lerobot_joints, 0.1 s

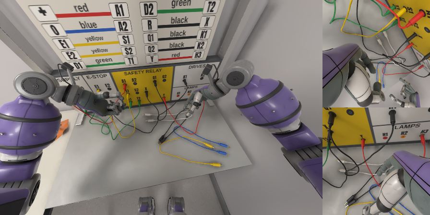R joints 53 43 -31 117 67 -92 71, 416 -111 985, -41 54 -73, 84 -8 -53, 51, tips 16 2 124, 15 91 125, 6 44 74, -10 40 66. L joints 32 37 3 123 88 -96 134, 398 131 1062, 12 -99 -7, -5 -7 100, 11, tips 17 -28 107, 17 -66 108, 7 -43 74, -10 -40 66. Torso joints 479. Base. Head 0 52. Camera 137 0 1362, 62 0 -79, 0 -100 0
{"right_j1.pos": 53.3, "right_j2.pos": 42.8, "right_j3.pos": -30.7, "right_j4.pos": 117.1, "right_j5.pos": 67.3, "right_j6.pos": -92.3, "right_j7.pos": 70.8, "right_grip.pos": 53, "right_thumb_x.pos": 15.6, "right_thumb_y.pos": 2.0, "right_thumb_z.pos": 124.4, "right_index_x.pos": 15.1, "right_index_y.pos": 91.4, "right_index_z.pos": 125.2, "right_middle_x.pos": 6.4, "right_middle_y.pos": 43.7, "right_middle_z.pos": 74.2, "right_ring_x.pos": -10.1, "right_ring_y.pos": 40.1, "right_ring_z.pos": 66.0, "left_j1.pos": 31.7, "left_j2.pos": 37.2, "left_j3.pos": 3.5, "left_j4.pos": 123.2, "left_j5.pos": 88.4, "left_j6.pos": -95.7, "left_j7.pos": 133.7, "left_grip.pos": 12, "left_thumb_x.pos": 17.3, "left_thumb_y.pos": -28.4, "left_thumb_z.pos": 106.9, "left_index_x.pos": 17.4, "left_index_y.pos": -66.0, "left_index_z.pos": 108.0, "left_middle_x.pos": 6.5, "left_middle_y.pos": -43.2, "left_middle_z.pos": 74.5, "left_ring_x.pos": -10.2, "left_ring_y.pos": -40.0, "left_ring_z.pos": 65.8, "t1.pos": 479.1, "forward.pos": 0.0, "left.pos": 0.0, "turn_left.pos": 0.0, "pan.pos": 0.0, "tilt.pos": 52.0}

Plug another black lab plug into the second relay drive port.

{"right_j1.pos": 51.3, "right_j2.pos": 43.6, "right_j3.pos": -31.9, "right_j4.pos": 119.0, "right_j5.pos": 69.2, "right_j6.pos": -88.5, "right_j7.pos": 57.5, "right_grip.pos": 52, "right_thumb_x.pos": 15.3, "right_thumb_y.pos": 2.2, "right_thumb_z.pos": 124.4, "right_index_x.pos": 15.6, "right_index_y.pos": 90.7, "right_index_z.pos": 125.4, "right_middle_x.pos": 5.7, "right_middle_y.pos": 43.9, "right_middle_z.pos": 74.0, "right_ring_x.pos": -10.1, "right_ring_y.pos": 40.1, "right_ring_z.pos": 66.1, "left_j1.pos": 31.7, "left_j2.pos": 37.2, "left_j3.pos": 3.5, "left_j4.pos": 123.2, "left_j5.pos": 88.4, "left_j6.pos": -95.7, "left_j7.pos": 133.7, "left_grip.pos": 12, "left_thumb_x.pos": 17.3, "left_thumb_y.pos": -28.5, "left_thumb_z.pos": 106.8, "left_index_x.pos": 17.1, "left_index_y.pos": -66.7, "left_index_z.pos": 107.8, "left_middle_x.pos": 6.5, "left_middle_y.pos": -43.3, "left_middle_z.pos": 73.8, "left_ring_x.pos": -10.0, "left_ring_y.pos": -40.3, "left_ring_z.pos": 65.4, "t1.pos": 479.1, "forward.pos": 0.0, "left.pos": 0.0, "turn_left.pos": 0.0, "pan.pos": 0.0, "tilt.pos": 52.0}
